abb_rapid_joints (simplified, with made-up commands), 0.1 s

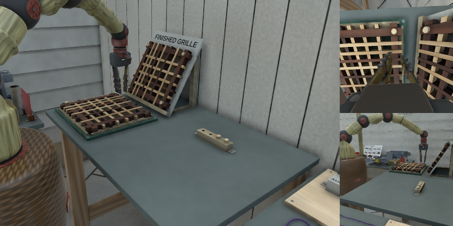R joints -57 51 16 52 0 60 -54, 455 665 945, 0 1 -100, 93 37 1, 26. Torso joints 274. Base. Camera 277 -703 1386, 28 88 -39, 96 -29 2
MoveAbsJ [-57.4,51.4,15.9,51.7,0.2,60.1,-54.2], v10, fine, tool0;
g_MoveTo 25.9;
Set_torso [273.6];
Set_base [0.0,0.0,0.0];

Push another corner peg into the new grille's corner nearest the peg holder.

MoveAbsJ [-53.9,46.5,18.7,57.4,0.0,56.9,-57.6], v400, fine, tool0;
g_MoveTo 26.0;
Set_base [0.0,-0.1,0.0];
